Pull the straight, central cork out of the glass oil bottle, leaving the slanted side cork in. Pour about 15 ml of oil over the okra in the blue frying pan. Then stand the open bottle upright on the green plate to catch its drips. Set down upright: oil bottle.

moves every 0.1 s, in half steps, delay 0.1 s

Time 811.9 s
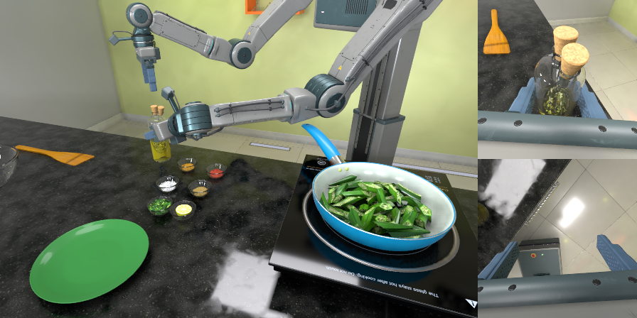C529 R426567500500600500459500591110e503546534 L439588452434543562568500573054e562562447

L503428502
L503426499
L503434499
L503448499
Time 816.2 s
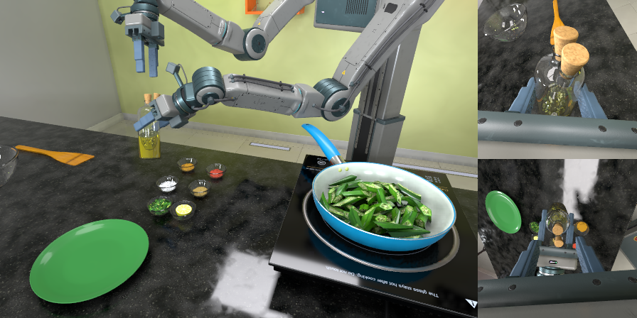C529 R442546442499592460524539589051e512536508 L439577430418554519544537582054e567566452

R506550478501502498500
R506556475
R503554476500502500492
R504544482
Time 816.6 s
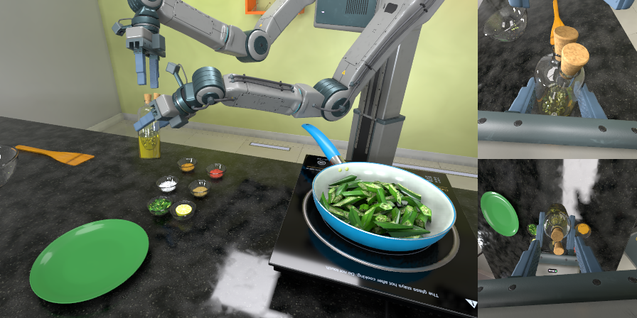C529 R443555438500592460525539589040e514537507 L439577430418554519544537582054e567566452

R503530488
R503516495
hold
hold
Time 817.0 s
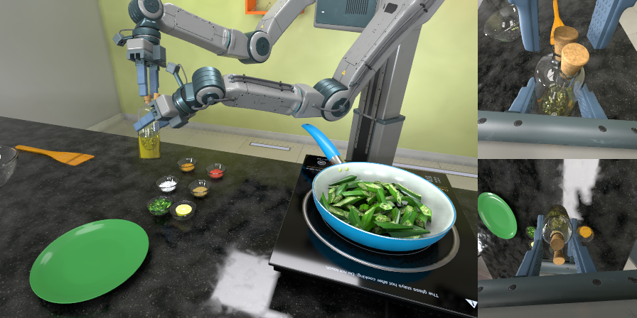C529 R443558437499592460525539589040e515538506 L439577430418554519544537582054e567566452

R503498502500500500460
hold
hold
hold
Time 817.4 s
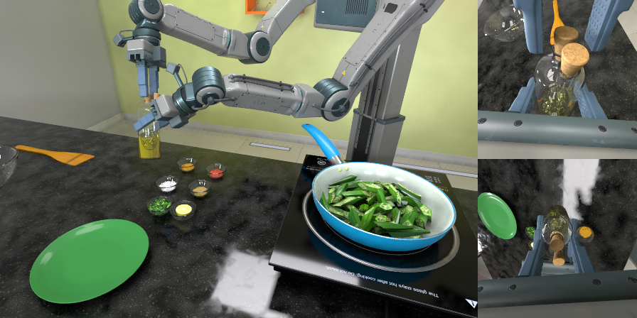C529 R443558437499592460526539589018e515538506 L439577430418554519544537582054e567566452

hold
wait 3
R502490504
R503484507
R503476511
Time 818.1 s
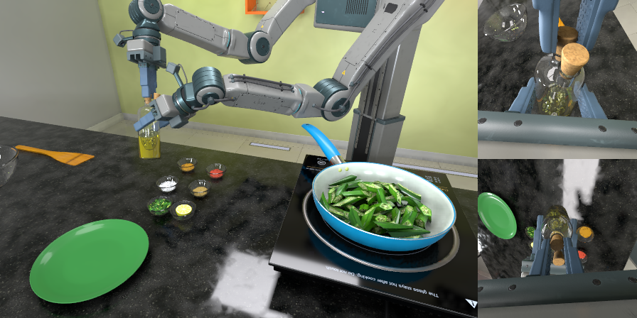C529 R443558437499592460526539589017e515538506 L439577430418554519544537582054e567566452

R503470514
R502466515
R501460517 L504506498
R500456519
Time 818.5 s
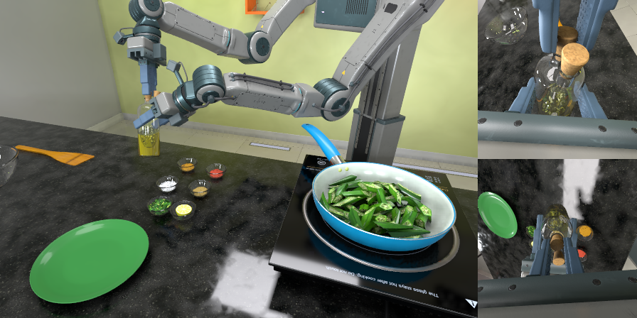C529 R443556438500592460526539588017e515538507 L438575431417553520544538582054e567566452

R501452522
R500448523
R499442525
R504452521
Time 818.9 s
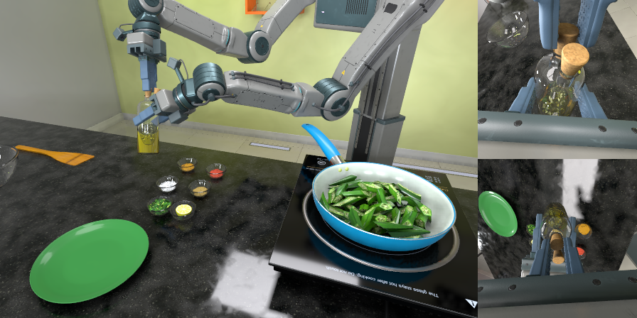C529 R443551440499592460526539588017e513537507 L439577431418554520544537582054e567566452

R504466517
R503470514
R504474512
R504480509
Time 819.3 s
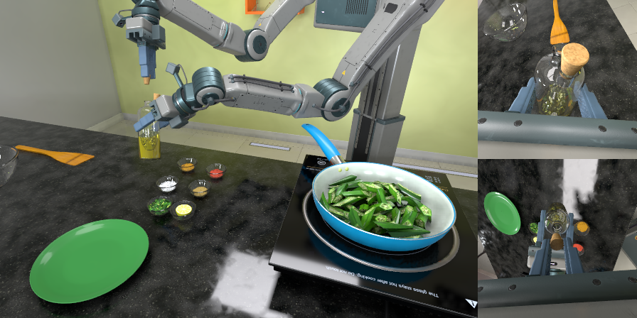C529 R443545443499592460526539589017e512536507 L439577430418554519544537582054e567566452

hold
hold
hold
hold
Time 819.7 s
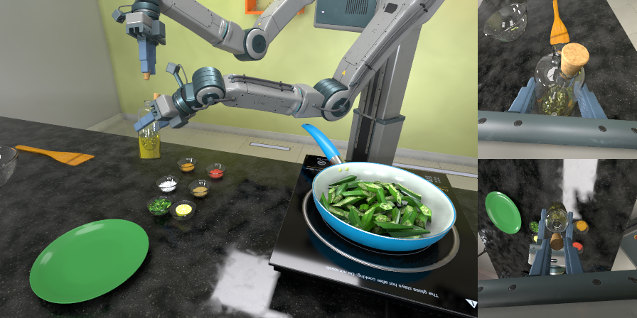C529 R443544443499592460526539589017e512536508 L439577430418554519544537582054e567566452

hold
hold
hold
hold
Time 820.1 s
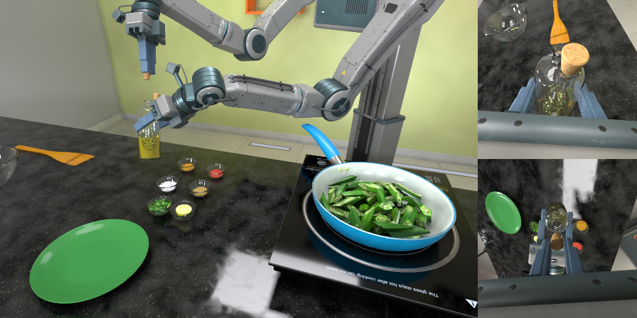C529 R443544443499592460526539589017e512536508 L439577430418554519544537582054e567566452

R498504511 L508488491
R494514522 L513482480498504499500
R488534535506500499500 L524472461499506497500
R484552542512500500500 L533464443499510497500
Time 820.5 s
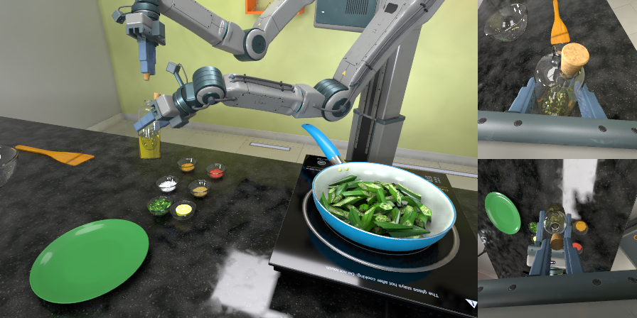C529 R442546445499592460526538589017e511537509 L440575428419555520545537581054e567566449

R485578543519500500500 L546458422499514494500
R488600539526500500500 L557456404500518493500
R490622539533498499500 L569456392498520492500
R491636537539498501500 L576456385496520491500
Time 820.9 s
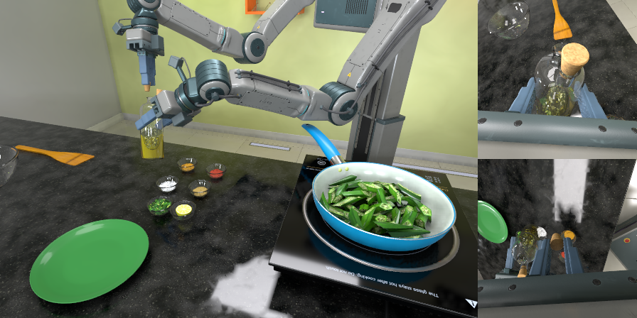C529 R439560451500596472526527593017e512540511 L447570415423558527553535577054e569565435

R491644537539498501500 L583460384494522491500
R492646535539498501500 L588464388491522492500
R494642532532498501500 L594466389486522492500
R496634526525498501500 L597468393485522491500
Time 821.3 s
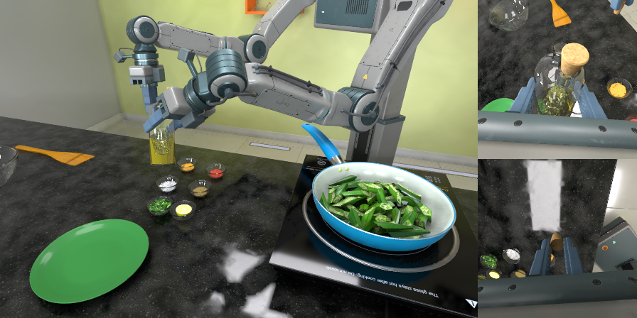C529 R437580456500600490525509596017e512540511 L458565399428562532562535570054e576562417

R500618519518498502500 L603470394485524491500
R502602513 L607472399485524491500
R502582508 L614476403482524491500
R503564507 L618478408482522491500
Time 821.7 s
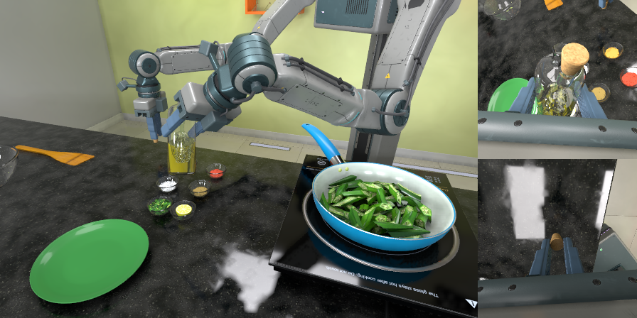C529 R437601458500600500524500597017e511538511 L476561380437569536573537558054e585557401

R503542507 L622480413481522488500
R503524507 L624480417481522488500
L628480422481522488500
R502504504500500500525 L632482426481520488500
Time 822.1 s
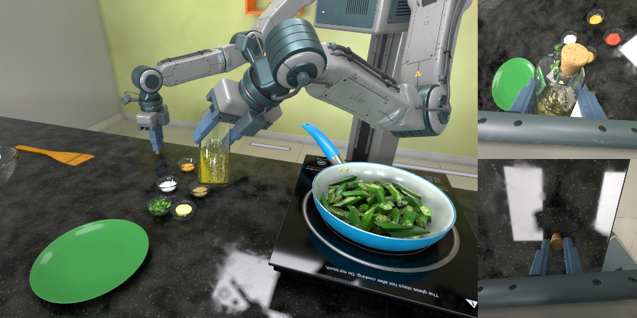C529 R437606458500600500524500597017e510537511 L495558366445576536581538545054e598553389

L635486430482520487500
L637488434482520487500
L637488439482520487500
L642486444482520487500
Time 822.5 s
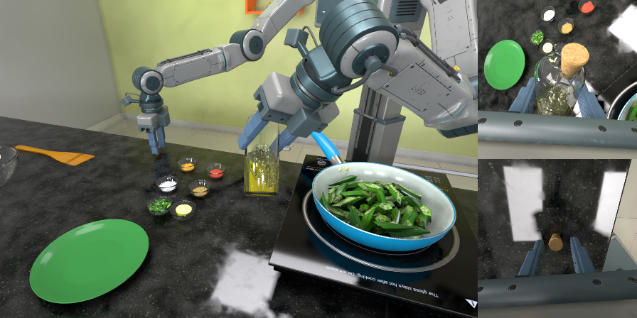C529 R437608458500600501524499597042e509537511 L513557357453582534587536534054e614546379

L645488451483518485500
L648492455483518485500
L642498461483516485500
R502494504 L631504466484514488500
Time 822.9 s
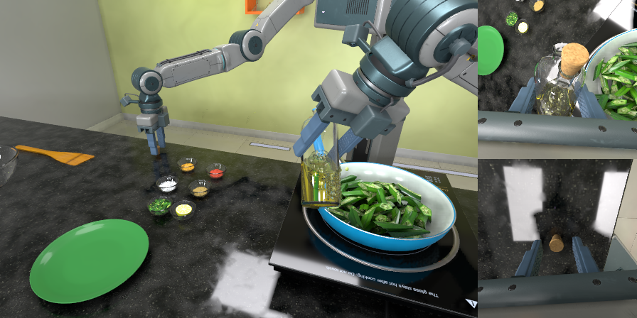C529 R437607458500600501524499597042e509537511 L535557348463588530592532522054e635536371

R501488506 L613508473487512490500
R501478506 L591512481489510491500
R501460506 L568510488493508493500
R502448504 L546506493
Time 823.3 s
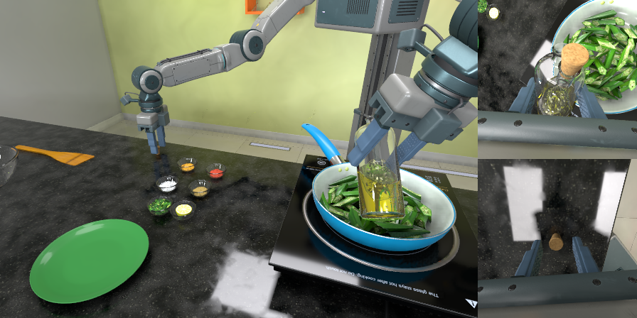C529 R437606458500600501524499597042e510537511 L552559344469591527595528514054e652522367

R502454504 L527500498
hold
R502486504 L508496502498500499500
hold
